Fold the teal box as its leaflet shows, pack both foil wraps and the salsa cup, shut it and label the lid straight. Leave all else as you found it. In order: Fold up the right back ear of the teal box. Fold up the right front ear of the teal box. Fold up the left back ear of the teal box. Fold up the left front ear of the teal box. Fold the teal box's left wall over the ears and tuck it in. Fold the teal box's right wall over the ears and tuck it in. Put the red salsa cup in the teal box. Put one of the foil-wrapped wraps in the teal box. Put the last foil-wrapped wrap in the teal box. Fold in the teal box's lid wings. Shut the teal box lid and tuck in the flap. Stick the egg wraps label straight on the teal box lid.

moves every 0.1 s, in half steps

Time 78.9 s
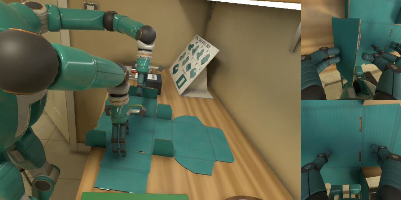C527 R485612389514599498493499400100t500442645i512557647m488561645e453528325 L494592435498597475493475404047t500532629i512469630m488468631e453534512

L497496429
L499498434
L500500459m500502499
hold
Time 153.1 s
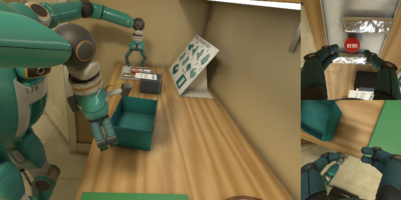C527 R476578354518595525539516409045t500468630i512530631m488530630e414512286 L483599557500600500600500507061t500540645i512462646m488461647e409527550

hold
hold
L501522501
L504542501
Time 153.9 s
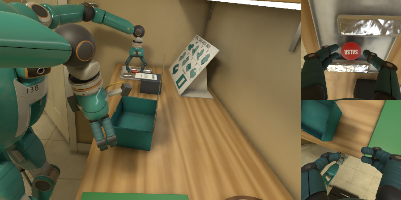C527 R476578354518595525539516409045t500468630i512530631m488530630e414512286 L483610557500600500600500507061t500540645i512462646m488461647e411532549

L500514500
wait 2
Lt500496500i500504500m500504500
Lt500495500i500505500m500505500
Lt500495500m500505500
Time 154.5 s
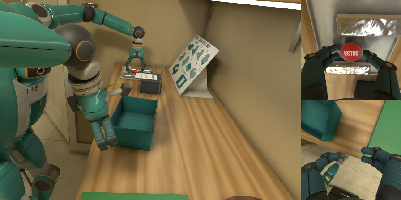C527 R476578354518595525539516409045t500468630i512530631m488530630e414512286 L483611557500600500600500507056t500537645i512464646m488464647e412533549

Lt500495500i500505500m500505500
Lt500495500i500505500m500505500
Lt500495500i500505500m500505500
Lt500495500i500505500m500505500
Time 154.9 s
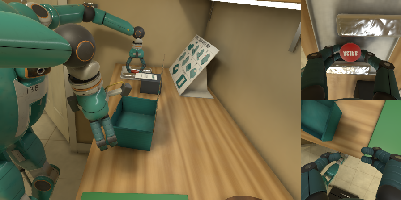C527 R476578354518595525539516409045t500468630i512530631m488530630e414512286 L483611557500600500600500507046t500532646i512469647m488469647e412533549

Lt500499500i500501500m500501500
Lt500496499i500503499m500503499
Lt500493499i500505499m500505499
Lt500493498
Lt500492498i500505499m500505499
Li500506499m500506499
Lt500493499
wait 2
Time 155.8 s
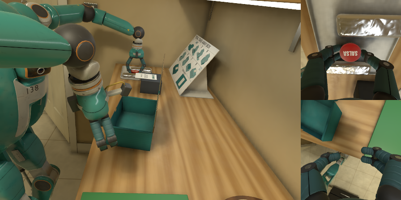C527 R476578354518595525539516409045t500468630i512530631m488530630e414512286 L483611557500600500600500507044t500531645i512470646m488470647e412533549

hold
hold
L500482500
L500460500
L497440500
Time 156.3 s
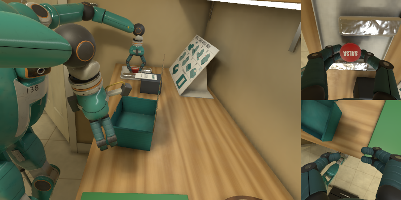C527 R476578354518595525539516409045t500468630i512530631m488530630e414512286 L483605558500600500600500507044t500531645i512470646m488470647e411531549

L496426499
L494410500
L491402498
L491408486499504501500
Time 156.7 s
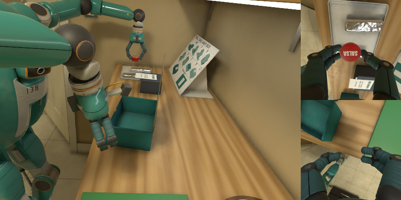C527 R476578354518595525539516409045t500468630i512530631m488530630e414512286 L482586557500600500600500507044t500531645i512470646m488470647e408524550

L492424471499510501500
L495454441499520501500
L497482415499528501500
L499498398499532501500
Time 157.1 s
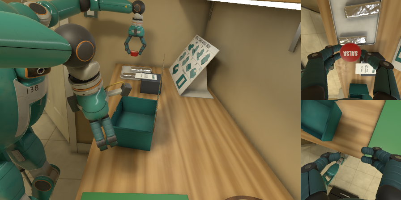C527 R476578354518595525539516409045t500468630i512530631m488530630e414512286 L481577545499600500600501493044t500531645i512470646m488470647e406520549

L499504392500534500500e514494494
L498508390500536500500e521500492
L498508390499536501500
L498510390497536503500
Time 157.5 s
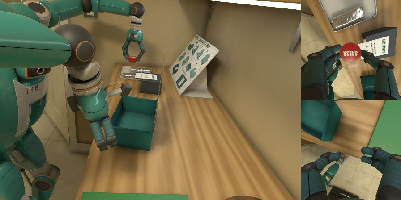C527 R476579354518595525539516409045t500468630i512530631m488530630e414512287 L480579518498600500593502463044t500531645i512470646m488470647e411521548

L500506391499536501500
L498506390499536501500
L498506390499536501500
L498506390499536501500
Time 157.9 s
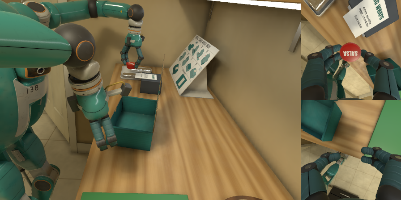C527 R476578354518595525539516409045t500468630i512530631m488530630e414512286 L480580494498600500579502439044t500531645i512470646m488470647e422525543

L498508390499536501500e563514458
L500508391499536501500
L498506390499536501500
L498504390499536501500
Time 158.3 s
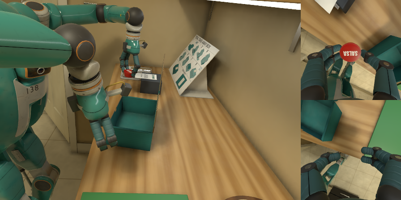C527 R476578354518595525539516409045t500468630i512530631m488530630e414512287 L480581470497600501560502420044t500531645i512470646m488470647e437529532

L500504391497536500500
L500504391496536502500
L497504391497536503500
L499502392499534501500
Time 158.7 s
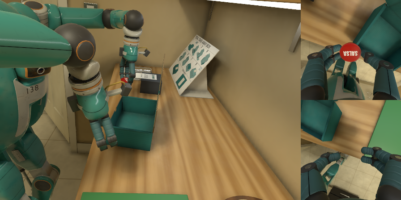C527 R476578354518595525539516409045t500468630i512530631m488530630e414512287 L480582446495600500536502407044t500531645i512470646m488470647e450533516

L499502392499534499500
L499502392497536500500
L499502392497536500500
L499502392497534500500
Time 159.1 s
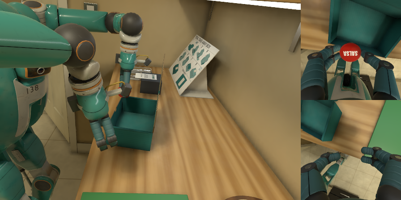C527 R476578354518595525539516409045t500468630i512530631m488530630e414512287 L480583422495600500509501400044t500531645i512470646m488470647e459534496

L497506397499534501500
L501526416499528501500
L505550442497518500500
L507578471497508500500
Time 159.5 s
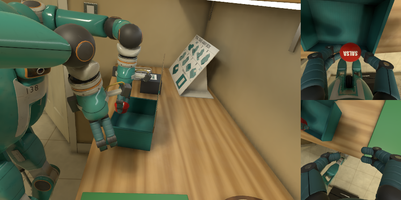C527 R476578354518595525539516409045t500468630i512530631m488530630e414512287 L480590406494600500491500400044t500531645i512470646m488470647e462537478

L510596493
L508588500
L506568500
L506546500
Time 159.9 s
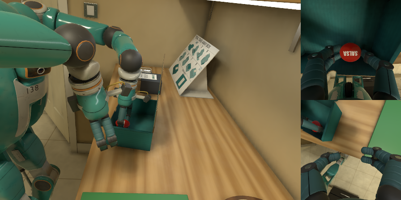C527 R476578354518595525539516409045t500468630i512530631m488530630e414512286 L482607405494600500491499400044t500531645i512470646m488470647e461546477

L503530500
hold
L500502500
L500500500501500499500
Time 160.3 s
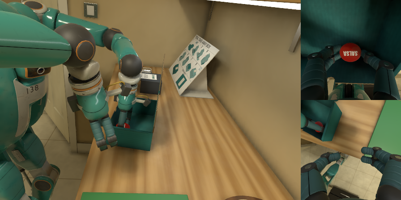C527 R476578354518595525539516409045t500468630i512530631m488530630e414512286 L482610405494600500491499400044t500531645i512470646m488470647e461548476

hold
Lt500495499i500504499m500504499
Lt500498500i500501500m500501500
Lt500501500i500499500m500499500
Lt500502500i500498500m500498500
Lt500503500i500497500m500497500
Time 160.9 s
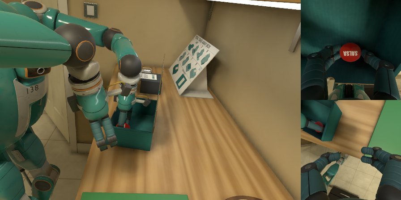C527 R476578354518595525539516409045t500468630i512530631m488530630e414512286 L482611405495600500491500400047t500533646i512469647m488468647e461548476

Lt500504500i500496500m500495500
Lt500505500i500495500
hold
Lt500502500m500498500
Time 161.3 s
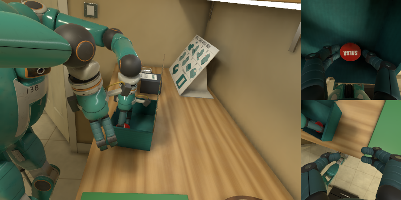C527 R476578354518595525539516409045t500468630i512530631m488530630e414512286 L482610405495600500491500400057t500538646i512464647m488464647e461548476

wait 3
L500498500
L499482501
L496460502
L494442500
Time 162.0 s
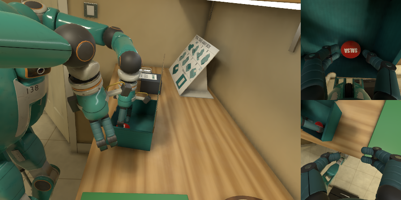C527 R476578354518595525539516409045t500468630i512530631m488530630e414512286 L482606406495600500491500400058t500538646i512463647m488463647e461546477

L493430502
L493418507
L494416519
L498440552
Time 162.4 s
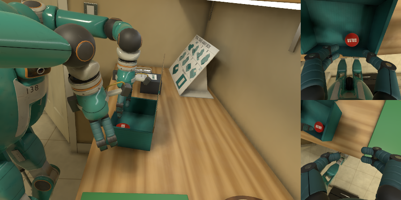C527 R476578354518595525539516409045t500468630i512530631m488530630e414512286 L480589407495600500491500400058t500538646i512463647m488463647e462537479

L504470588500498500500
L507488604500496500500
L509490609500496500500
L507492610501496499500
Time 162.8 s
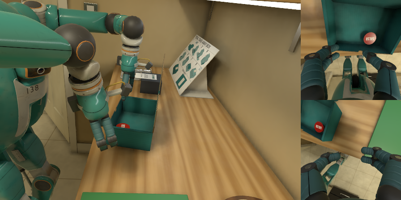C527 R476578354518595525539516409045t500468630i512530631m488530630e414512286 L481585429496600500493500400058t500538646i512463647m488463647e458535499

L506492609501496499500
L507492607501496499500
L509492609t500496500i500504500m500504500
L509494609500496500500t500497500i500502500m500502500
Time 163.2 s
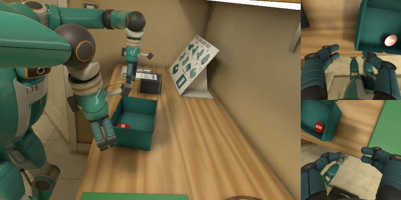C527 R476578354518595525539516409045t500468630i512530631m488530630e414512286 L483583453497600500496500400057t500537646i512463647m488464647e449533518

L509496609501496499500t500493499i500505499m500505499
L509498609501496499500t500499500i500501500m500501500
L507500607t500496499i500504499m500504499
L507502607500496497500t500501500i500501500m500501500
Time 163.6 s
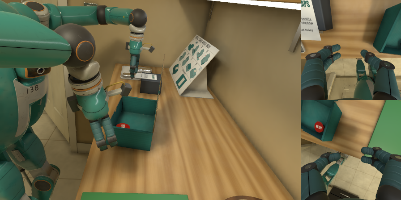C527 R476578354518595525539516409045t500468630i512530631m488530630e414512286 L484582473498600500499500400049t500533645i512467646m488467646e436531533

L508504606t500500501
L507506607501496499500t500501501i500500501
L507506607
L507504607501496499500
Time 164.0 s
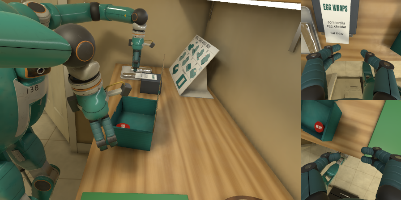C527 R476578354518595525539516409045t500468630i512530631m488530630e414512286 L486583500499600500501500400049t500533646i512468647m488468646e424528542

L508504606500496497500e456482524
L508506606500496497500
L507506607
L507506607501496499500
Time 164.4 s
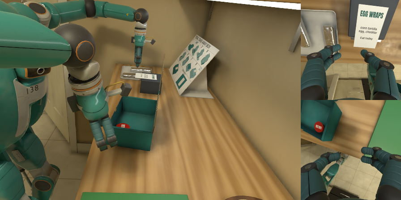C527 R476578354518595525539516409045t500468630i512530631m488530630e414512286 L487585524501600499504499400049t500533646i512468647m488468646e415526547

L508504606
L507504604501496499500
L506506606500496497500
L507504607500496497500
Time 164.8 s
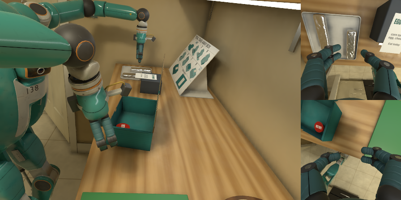C527 R476578354518595525539516409045t500468630i512530631m488530630e414512286 L489586547502600499507499400049t500533646i512468647m488468646e413526548

L508506606501496499500
L508512600
R500500500 L506522587501498499500
L504552555
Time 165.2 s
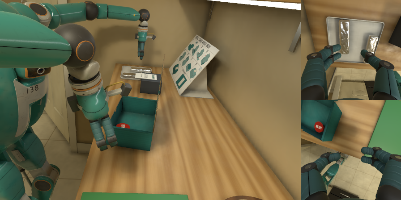C527 R476578354518595525539516409045t500468630i512530631m488530630e414512286 L490589569503600499509499400049t500533646i512468647m488468646e417530546

L502578524
L502556507
L501520501
L500500500
